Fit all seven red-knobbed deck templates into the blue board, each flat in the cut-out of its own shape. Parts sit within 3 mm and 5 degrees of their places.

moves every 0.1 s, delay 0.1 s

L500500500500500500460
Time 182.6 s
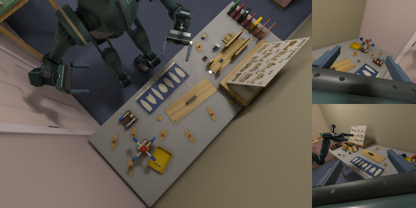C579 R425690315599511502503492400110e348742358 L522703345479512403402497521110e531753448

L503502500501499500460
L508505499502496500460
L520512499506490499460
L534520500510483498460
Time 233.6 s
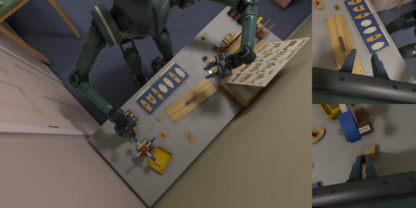C579 R465762253531584456420499441010e393729328 L565726333437577491486501599037e611693413

R500453500
R500457500
R501464501500499500500e505492491
R506477508500497500500
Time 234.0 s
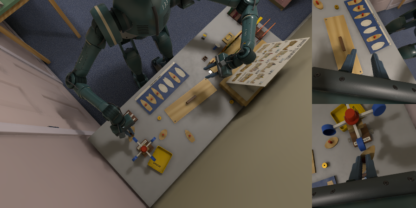C579 R464740254531585457419499441010e394722322 L565726333437577490486501599037e611693413

R513490517500494500500
R521498530500490500500
R528500541500487500500
R531501547500485500500
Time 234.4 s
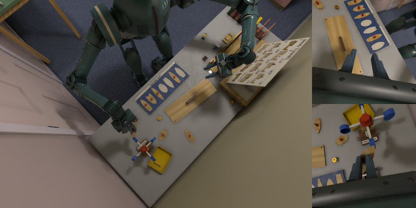C579 R470736261535585459425499434010e395722322 L565726333437577491486501599037e611693413

R533500549501484500500
R534500549501484500500
R533500549500484500500
R533500549500484499500e521514496
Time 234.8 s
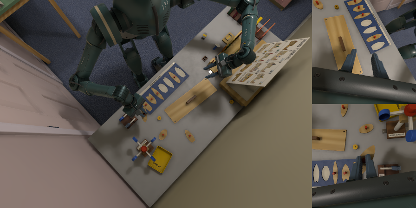C579 R486737285543585470445499416010e400726321 L565726333437577491486501599037e611693413

R533500549501484499500e527515495
R533500549501484500500
R533499549500484500500
R533500550500484500500
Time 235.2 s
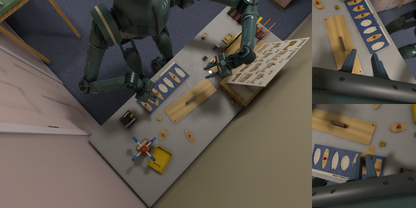C579 R499737304549585480464499407010e409731319 L565726333437577491486501599037e611693413

R532501549501485500500
R531507546501486500500
R528516542500486500500
R520531531500490500500e511519515
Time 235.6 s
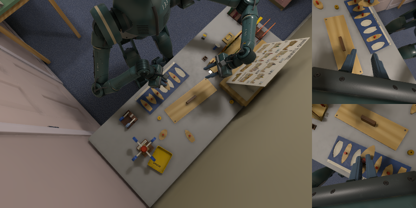C579 R514738326552585492486499401010e426735317 L565726333437577491486501599037e611693413

R511544518501495500500
R505549507
R501546501
R499532500
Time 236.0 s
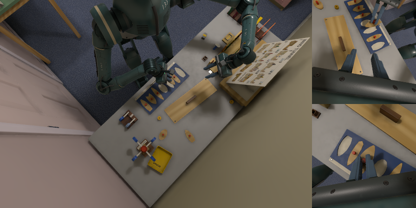C579 R520758335552586498497500400010e424744326 L565726333437577490486501599037e611693413

R499518500
hold
R500502500
hold
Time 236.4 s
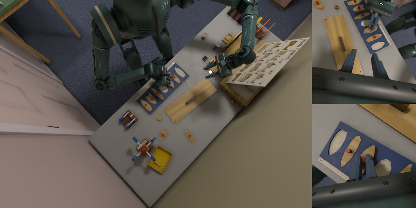C579 R520765335552585498497500400010e422745328 L565726333437577490486501599037e611693413

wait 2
R500501500
R499503500500499500500
R499505499
R500505499
